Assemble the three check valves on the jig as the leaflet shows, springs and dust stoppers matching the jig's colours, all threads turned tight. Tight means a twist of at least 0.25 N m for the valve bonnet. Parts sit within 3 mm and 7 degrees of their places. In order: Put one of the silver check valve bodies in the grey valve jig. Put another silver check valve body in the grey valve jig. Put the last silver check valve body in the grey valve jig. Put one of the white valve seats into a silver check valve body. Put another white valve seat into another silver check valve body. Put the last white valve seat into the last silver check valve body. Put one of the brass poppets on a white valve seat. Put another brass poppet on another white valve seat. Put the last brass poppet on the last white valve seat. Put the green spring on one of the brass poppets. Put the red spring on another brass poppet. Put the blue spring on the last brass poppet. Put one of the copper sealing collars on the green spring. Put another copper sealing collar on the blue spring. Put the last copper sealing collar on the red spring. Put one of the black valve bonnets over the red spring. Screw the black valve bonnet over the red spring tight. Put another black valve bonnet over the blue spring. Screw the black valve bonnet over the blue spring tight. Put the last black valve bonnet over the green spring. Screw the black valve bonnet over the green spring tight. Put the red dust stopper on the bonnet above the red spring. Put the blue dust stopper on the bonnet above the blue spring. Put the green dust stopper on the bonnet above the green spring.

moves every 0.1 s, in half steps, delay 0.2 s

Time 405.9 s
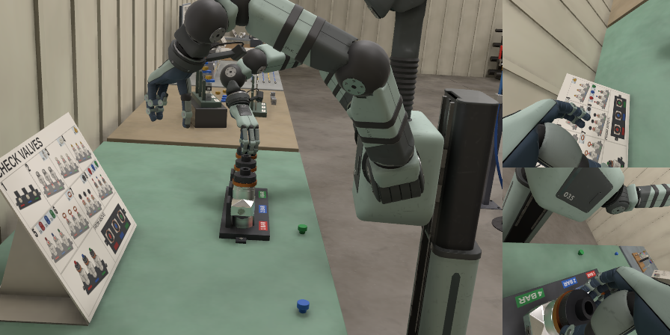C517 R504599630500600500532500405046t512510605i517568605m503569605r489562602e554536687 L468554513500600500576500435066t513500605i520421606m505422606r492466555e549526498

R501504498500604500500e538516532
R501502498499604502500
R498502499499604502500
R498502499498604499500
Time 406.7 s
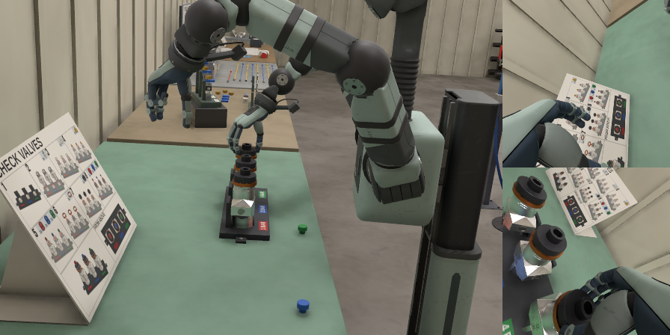C517 R503599629501600499406500467046t513510605i518567605m503568605r489562602e566532690 L468554513500600500576500435066t513500605i520421606m505422606r492466555e549526499

R497500501502604501500
R498500504501604503500t503513498
R498500504499604502500e473488372
R498500504500604500500e486496369
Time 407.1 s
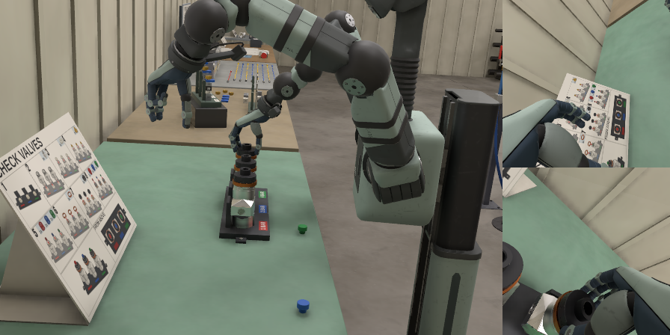C517 R502599629501600499410501543046t512509605i517567605m503568605r489562602e560518663 L468554513500600500576500435066t513500605i520421606m505422606r492466555e549526498

R501500503500596500500t502510500i500495500m501497500e493502377
R502498501502560501500t501503500i500498500m500499500
Rt500499500i500501500m500501500
R500500504500504500500r500501500
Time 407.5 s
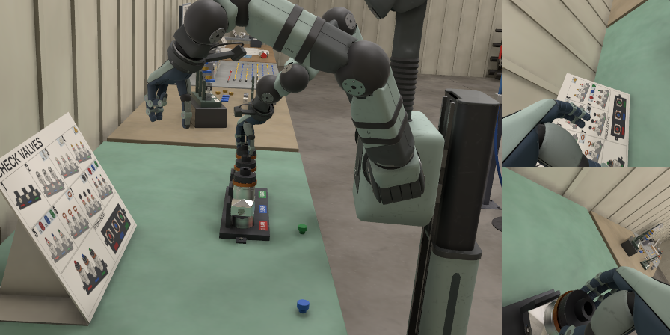C517 R502599629500600499465501594046t512509604i517567605m503568605r489562602e557517637 L468554513500600500576500435066t513500605i520421606m505422606r492466555e549526499

Rt501499500i500501500m500501500
Rt501499500i500501500r500502500
Rt501497500i500503500m500503500r500504500
Rt501496500i500506500m500505500r500507500
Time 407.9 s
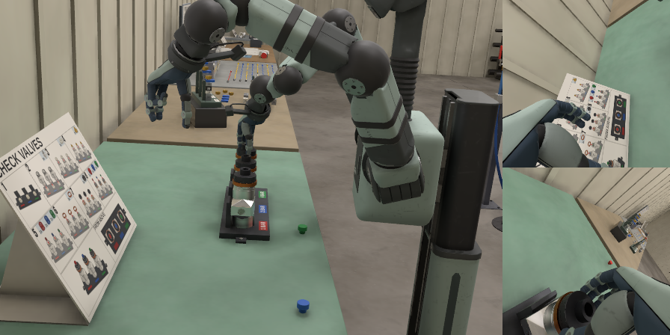C517 R502599630500600500474500597049t511507604i518568605m503569605r489563602e556517634 L468554513500600500576500435066t513500605i520421606m505422606r492466555e549526498

Rt501498500i500505500r500510500
hold
hold
hold
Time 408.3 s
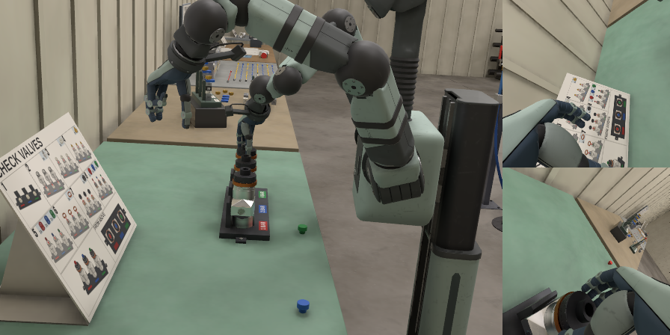C517 R502599629500600500474500596057t512504604i518573605m503574606r489570602e556517633 L468554513500600500576500435066t513500605i520421606m505422606r492466555e549526498

hold
hold
R503498503
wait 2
R503500503
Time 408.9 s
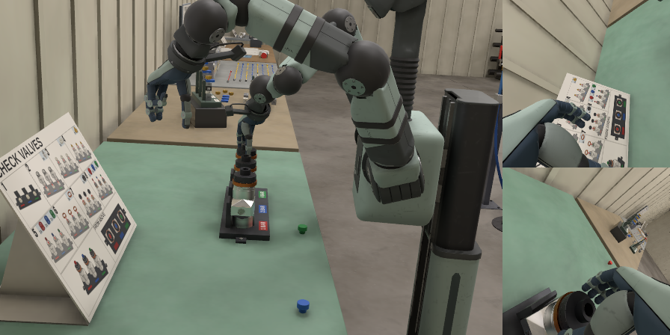C517 R502599630500600500474500596057t513504604i518574605m503574606r489574602e556517633 L468554513500600500576500435066t513500605i520421606m505422606r492466555e549526498

hold
R501500503500492500500
R502498501500454500500
R503498499500414500500e531484579
R507498499500396500500e520496618
R504498500500392500500e505518647
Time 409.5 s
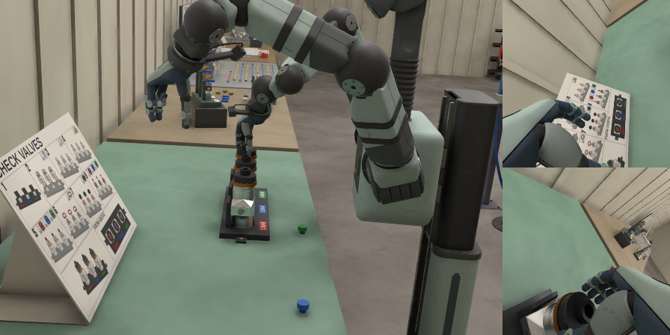C517 R501599630500600500460500591057t513504604i518574605m503574606r489574602e559516637 L468554513500600500576500435066t513500605i520421606m505422606r492466555e549526498

R502500501500392500500e504538655
R503502499500392500500
R507500499500392500500
R509500500500392500500
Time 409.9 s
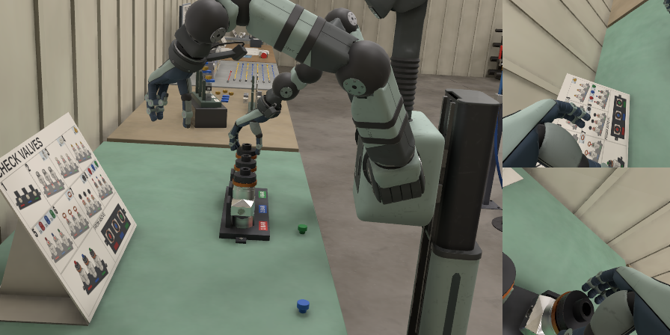C517 R502599629500600500406500534057t513504604i518574605m503574606r489574602e562519666 L468554513500600500576500435066t513500605i520421606m505422606r492466555e549526499

R507500503500392500500e511586603
R505500504500392500500e501576572
R503500503500392500500
R504500502502392501500
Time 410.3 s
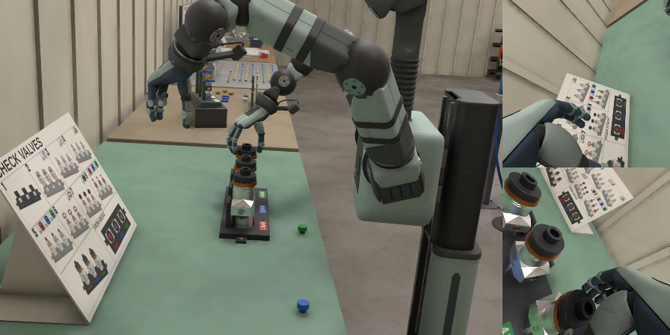C517 R503599629500600499411500454057t513504604i518574605m503574606r489574602e567535693 L468554513500600500576500435066t513500605i520421606m505422606r492466555e549526498

R504500502502392501500
R504500502500392500500
R503498503500390500500
R503500503500390500500
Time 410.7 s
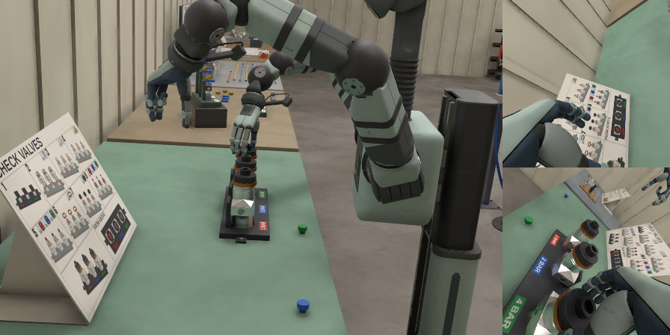C517 R504599630500600500473500404057t513504604i518574605m503574606r489574602e563541697 L468554513500600500576500435066t513500605i520421606m505422606r492466555e549526498

R502500501500392500500
R502498501502400501500
R504496502502438501500
R504498502500478500500
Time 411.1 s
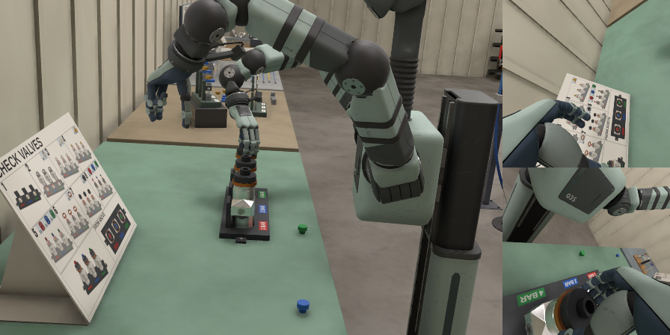C517 R503599630500600499553499415057t513504604i518574605m503574606r489574602e550533680 L468554513500600500576500435066t513500605i520421606m505422606r492466555e549526498

hold
hold
hold
hold
